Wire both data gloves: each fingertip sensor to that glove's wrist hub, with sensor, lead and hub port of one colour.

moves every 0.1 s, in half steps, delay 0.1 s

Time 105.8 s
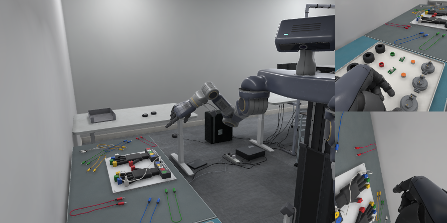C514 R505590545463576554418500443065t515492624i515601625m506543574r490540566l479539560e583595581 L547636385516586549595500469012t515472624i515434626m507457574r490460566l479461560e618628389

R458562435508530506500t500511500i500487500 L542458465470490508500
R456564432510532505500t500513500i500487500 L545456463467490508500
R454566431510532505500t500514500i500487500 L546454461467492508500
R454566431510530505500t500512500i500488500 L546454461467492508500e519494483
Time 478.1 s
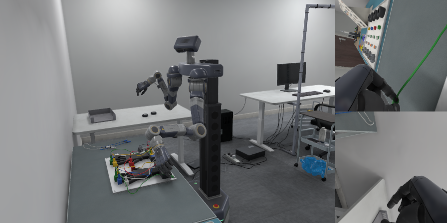C514 R432591777461577550421500439012t515528624i515565626m506544574r490540567l479539560e499618788 L495652531551586496506500600000t514463625i516442627m506455564r489457557l479459552e537620599

hold
hold
hold
hold
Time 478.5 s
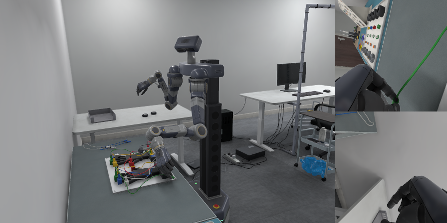C514 R433591776460577551421500439012t515528624i515565626m506544574r490540567l479539560e500618788 L495653531551586497506500600000t514463625i516442627m506455564r489457557l479459552e538620599

hold
L503496503501502504500
L501492507501506510500
L501490510500508518500
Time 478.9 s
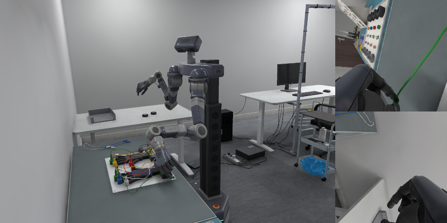C514 R433591776460577551421500439012t515528624i515565626m506544574r490540567l479539560e500618788 L495652531550587497507500600000t514463625i516442627m506455564r489457557l479459552e538621599

L501486513503510524500
L501482516504514529500
L500480518504516531500
L500480521505516533500
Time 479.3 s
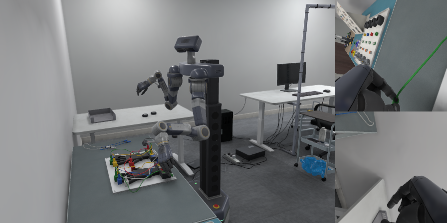C514 R433591777460577551421500439012t515528624i515565626m506544574r490540567l479539560e500618788 L494650533534594495515500599000t514463625i516442627m506455564r489457557l479459552e543624604

L500480521508518533500
L500480518508518533500
L499480517511516533500
L499482520512516532500
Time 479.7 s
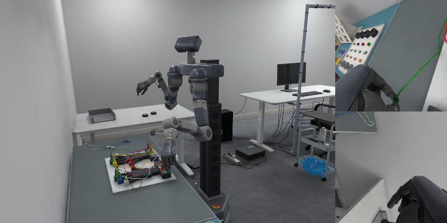C514 R433591777460577551421500439012t515528624i515565626m506544574r490540567l479539560e499618788 L493646537512599497527500596000t514463625i516442627m506455564r489457557l479459552e548628613

L499484520512516532500
L500484518512516532500
L499484517512518532500
L499486517514518531500
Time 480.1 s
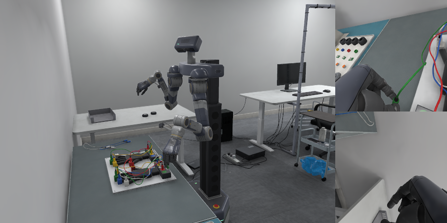C514 R433591777460577551421500439012t515528624i515565626m506544574r490540567l479539560e499618788 L491642542484599507540500592000t514463625i516442627m506455564r489457557l479459552e550630617

L499486517517516531500
L496488517518516529500
L496492517518518529500
L498496515520518528500
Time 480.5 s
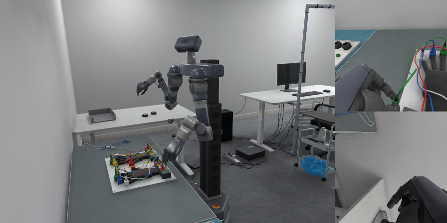C514 R433591777460577551421500439012t515528624i515565626m506544574r490540567l479539560e499618788 L490639547464591521552500586000t514463625i516442627m506455564r489457557l479459552e551630618

L498500513520516528500e510496493
L498516513517514525500
L499532511516512521500t503488496i501510497r500500501
L498542507511508512500
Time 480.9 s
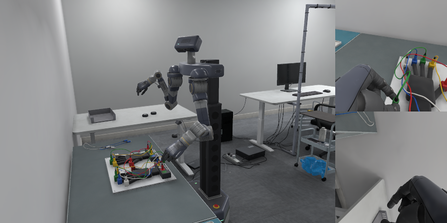C514 R433591776460577551421500439012t515528624i515565626m506544574r490540567l479539560e500618788 L488639550450578539562500579000t514463625i516442627m506455564r489457557l479459552e553630618

L500542503
L501526501
Lt500490497
L501500501
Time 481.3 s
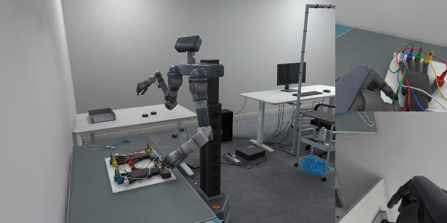C514 R433591776460577551421500439012t515528624i515565626m506544574r490540567l479539560e499618788 L488647551448573544565500576000t516462625i516441627m506455564r490457558l479459552e552630619

hold
hold
L504502502496500501500
L507506499491500505500
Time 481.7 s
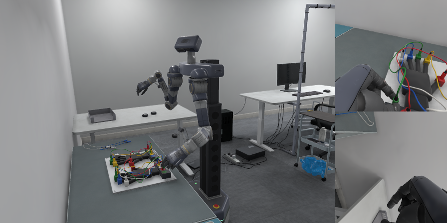C514 R433591777460577551421500439012t515528624i515565626m506544574r490540567l479539560e500618788 L488647551448573544565500576000t515463625i516441627m506455564r490457558l479459552e552631619

L507504499491500505500
L506502500496500504500
hold
hold
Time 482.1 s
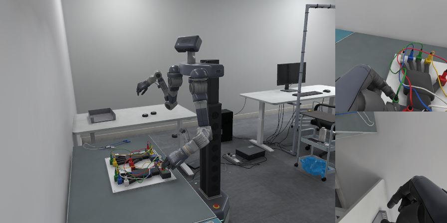C514 R433591777460577551421500439012t515528624i515565626m506544574r490540567l479539560e500618788 L489648551446574540565506576000t515463625i516441627m506455564r490457558l479459552e552631622

hold
L501504501t500486495i502514495r500500499
L501508501501500499500m500500499l500499500
L501510501l500499499
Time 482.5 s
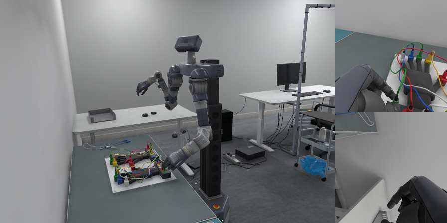C514 R433591776460577551421500439012t515528624i515565626m506544574r490540567l479539560e499618788 L489649551446574540565506576000t515463625i516441627m506455564r490458557l479459552e552631622

L500510500t501486495i502515495r500499499
L500510500
L501512501t501485495i503516495
L501510501501500499500t500483494i503518494
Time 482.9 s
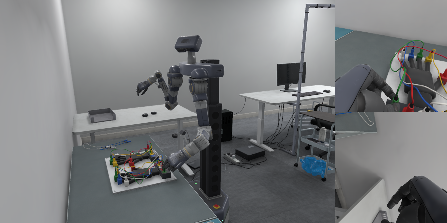C514 R433591777460577551421500439012t515528624i515565626m506544574r490540567l479539560e499618788 L488651551446574541565505576000t515462624i515441627m506455563r490457556l478458551e552631622

Lt501481492i504521492
L501500501500500500500t501478491i504523491
L501498501t501476490i504526489
L503496500t502474489i504528488
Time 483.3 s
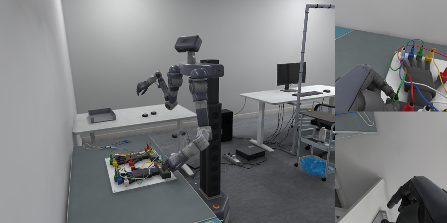C514 R433591777460577551421500439012t515528624i515565626m506544574r490540567l479539560e500618788 L488652551446574541565505576000t514461624i515441627m506455563r490457556l478458551e552631622

Lt502478491i504525490r500500499
Lt501485494i503517494m500500499
Lt501487496i501515495
Lt501485495i500517494
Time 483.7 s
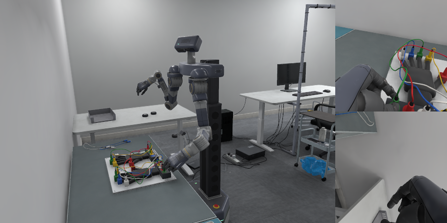C514 R433591776460577551421500439012t515528624i515565626m506544574r490540567l479539560e499618788 L489652551446574541565505576000t514462624i518441627m506455563r490457556l478458551e552631622

L500498500t502487495i501515495
Lt502492497i502509497
L503500500t501499500i501502500
Lt500501500i501499500
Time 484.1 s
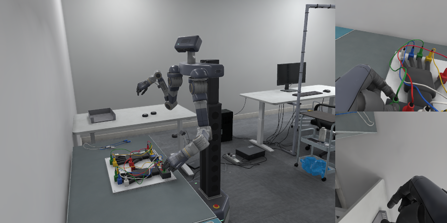C514 R433591777460577551421500439012t515528624i515565626m506544574r490540567l479539560e499618788 L488651551446574541565505576000t514463624i516441627m506455562r490457556l478458551e552631622

L503500500499500499500t500502500i500498500
L500496503497500494500t500503499i500497499
L496488504492500485500t500506500i499494499m500500502r500501501l500501501
L493482504488500478500t501505500i499497499m500500504r500501502
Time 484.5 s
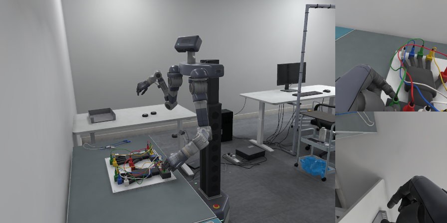C514 R433591776460577551421500439012t515528624i515565626m506544574r490540567l479539560e499618788 L489651551449576540565504576004t514465624i516439627m506455562r490457556l478458551e552631622

L493482504488498478500t501502500i499499499m500503506r500502506l501502505
L496488504490498482500t501500500i500502499m500501507r500501504l501501504
L498496504495500491500m500500503r500501507l501502504
L501502501m500500502l501502503
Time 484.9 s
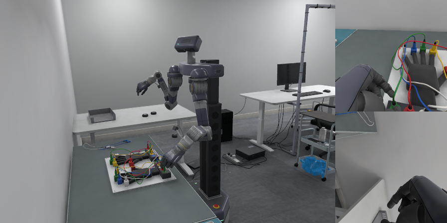C514 R433591777460577551421500439012t515528624i515565626m506544574r490540567l479539560e499618788 L487649551460586533564501577007t515469624i516437625m506457569r490459561l479460555e551631621

Lm500500502r500501503
Lr500500502l500500502
L501498501m500500502
Lm500500502r500500501
Lm500500502l500499501
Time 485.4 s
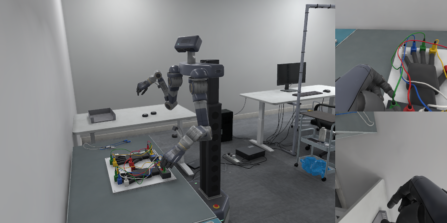C514 R433591777460577551421500439012t515528624i515565626m506544574r490540567l479539560e500618788 L487649552460586533564500576007t515469624i516437625m507457572r490460566l479462559e551631622

L503500500
L506500500m500499502
hold
L503498500
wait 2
L500498500t500495500i500504500
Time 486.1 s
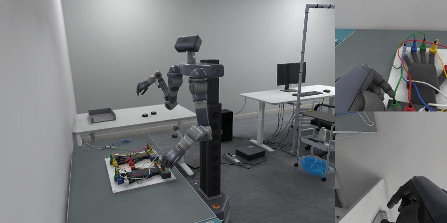C514 R433591777460577551421500439012t515528624i515565626m506544574r490540567l479539560e500618788 L488649551460586533564500576007t515469624i516437625m507456575r490460566l479461559e551631622

hold
Lt500495500i500504500
Lt500496500i500504500
Lt500496500i500504500
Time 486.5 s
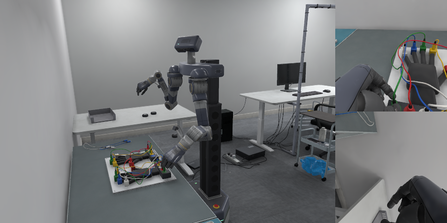C514 R433591777460577551421500439012t515528624i515565626m506544574r490540567l479539560e500618788 L488649551460586533564500576000t515464624i516441625m507456575r490460566l479461559e551631621

Lt500499500i500501500
L500504500t501493497i501507497m500500499r500500499l500500499
L500508500501500499500m500500497r500500497l500500498
L501512501t500492498i501508498
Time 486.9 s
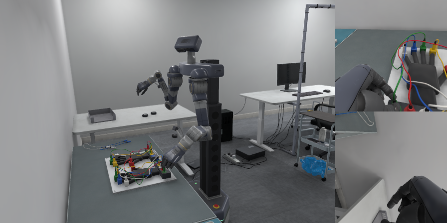C514 R433591777460577551421500439012t515528624i515565626m506544574r490540567l479539560e500618788 L488649551460586533564501576000t515463625i516443625m507456574r490460566l479461559e551631621

L501516501m500500497r500500497l501499498
L501520501m500500498r500499498
L503522503503502497500
L501518501t499492497m500500499
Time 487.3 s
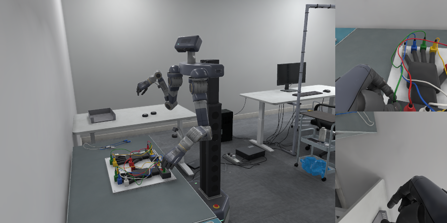C514 R433591777460577551421500439012t515528624i515565626m506544574r490540567l479539560e500618788 L488651551460586533564500576000t516463625i516444625m507456571r490459562l479460557e551631622

hold
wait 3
L501508501500500500500
L501504501
L501500501
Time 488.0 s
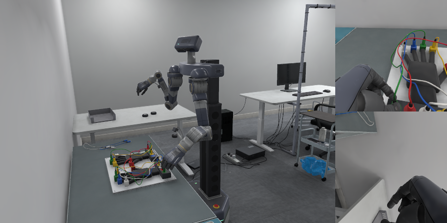C514 R433591777460577551421499439012t515528624i515565626m506544574r490540567l479539560e500618788 L488651551461586534565500576000t516463624i516444625m507456570r490459562l479460556e551631621

L501496501
hold
Lt499492498
hold
Ll500500499
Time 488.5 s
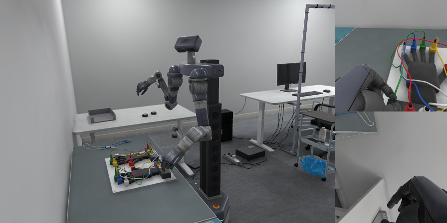C514 R433591777460577551421500439012t515528624i515565626m506544574r490540567l479539560e499618788 L488650551461586534565499576000t515462624i516444626m507456570r490459562l479460556e551631621

Lt500493498i501506498m500500499r500500499
Lt500498499i500502499
Lt500501500i500499500m500500501r500500501l500500501
Lt500502500i500498500m500500501r500500501
Lt500503500i500497500
Lt500504500i499496500
Lt500508500i499493500m500500502r500500501l500500501
Lt500506500i499494500r500500502
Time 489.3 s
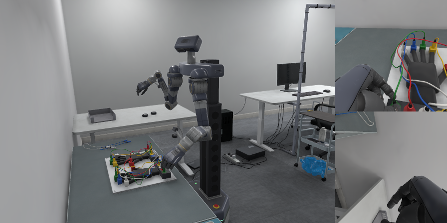C514 R433591777460577551421500439012t515528624i515565626m506544574r490540567l479539560e499618788 L488650551461586534565499576002t515466625i516441625m507456570r490459562l479460557e551631621

Ll500500502
Lm499500502r500500502
L503496500
L506490497r500501501l500501501
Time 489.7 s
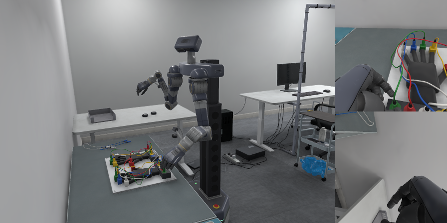C514 R433591777460577551421500439012t515528624i515565626m506544574r490540567l479539560e500618788 L488650551461586534565499576011t515471624i515435625m506456573r490459565l478460559e551631621

L510480493
L516468488497498500500
L521460484e513492478
L522462483495494494500
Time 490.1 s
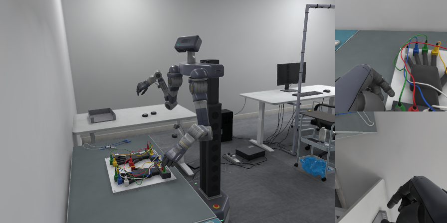C514 R433591777460577551421500439012t515528624i515565626m506544574r490540567l479539560e500618788 L490645549461586532564500577011t515472624i515435625m506456574r490460566l478461559e552631619

L522470483491488487500
L516482488491488487500
L512490492492490488500
L506494497495494494500
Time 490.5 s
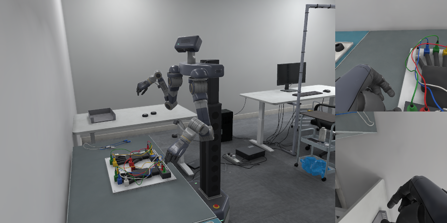C514 R433591776460577551421500439012t515528624i515565626m506544574r490540567l479539560e499618788 L494640546465590525559500581011t515472624i515435625m506456574r490460566l478461559e553630617

L503498500
hold
hold
B500499499
B501492491
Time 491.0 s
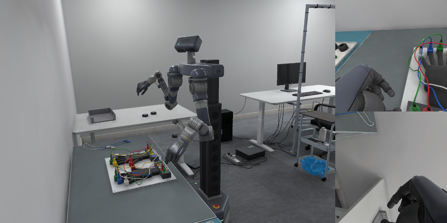C514 R433591777460577551421500439012t515528624i515565626m506544574r490540567l479539560e499618788 L495639545467592522557500582011t515472624i515435625m506456574r490460566l478461559e553630617

B503479477
B505465462
B506454449
B507446441
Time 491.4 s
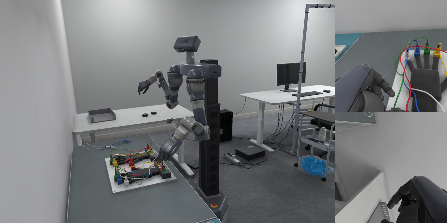C514 R435590785463576553418500443012t515528624i515565626m506544574r490540567l479539560e502618798 L485640552468591525561500580011t515472624i515435625m506456574r490460566l478461559e544630624

B507443438
B506445440
B506451446
B505461457
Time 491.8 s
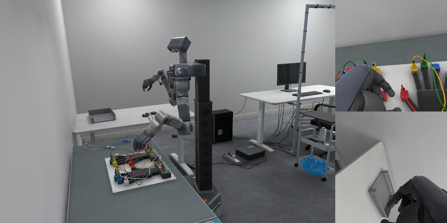C514 R443591834474577559408500460012t515528624i515565626m506544574r490540567l479539560e511618827 L445639594474592530576500565011t515472624i515435625m506456574r490460566l478461559e520630648

B503474470
B502488486
B503493491
B509485481
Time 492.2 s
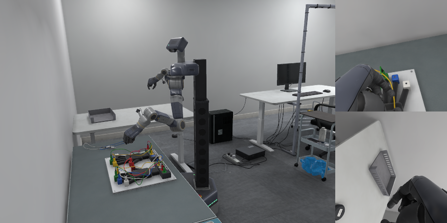C514 R451591855480577561405499470012t515528624i515565626m506544574r490540567l479539560e518617841 L430639616477592532582500558011t515472624i515435625m506456574r490460566l478461559e510630662

B516471464
B521459450
B524451440
B526448436
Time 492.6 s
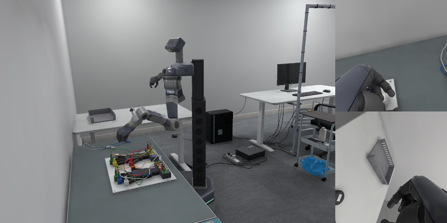C514 R457590871486576563402500479012t515528624i515565626m506544574r490540567l479539560e522618853 L412640636480591535587500550011t515472624i515435625m506456574r490460566l478461559e496630676

B525450438
B522455444
B518464454
L503500495500500500500 B513475468
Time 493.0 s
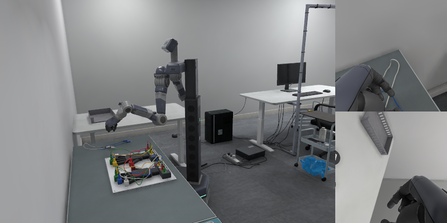C514 R473591907498577564400500498012t515528624i515565626m506544574r490540567l479539560e533618876 L384639684487592537595500532011t515472624i515435625m506456574r490460566l478461559e475630706

B506488485
L500502492
hold
hold
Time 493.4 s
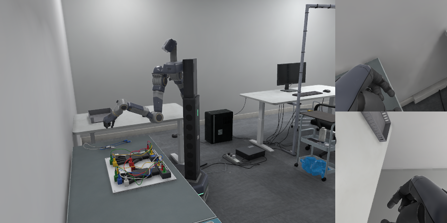C514 R480591917502577564400499504012t515528624i515565626m506544574r490540567l479539560e538618882 L378639700490592538596500526011t515472624i515435625m506456574r490460566l478461559e469630717

hold
hold
hold
hold
